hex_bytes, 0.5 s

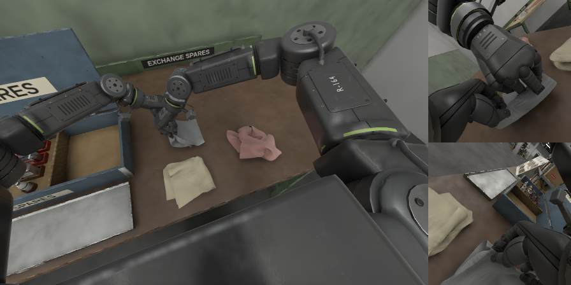R -149 472 327, 13 99 4, -93 14 -34, 0, tips 12 30 105, 21 42 105, 5 43 106, -9 36 47, -18 35 42. L -177 472 400, 13 99 4, -93 14 -34, 0, tips 18 -31 104, 18 -44 105, 5 -37 105, -9 -36 47, -18 -35 42. Base. Head -20 58. Camera 542, 0 85 53, 100 0 0

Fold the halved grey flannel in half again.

7FE98B91788D7F6803FFF8008008008008008008008008008008008008008008007F898E9218877F4805FFF800800800800800800800800800800800800800800800800800800800800
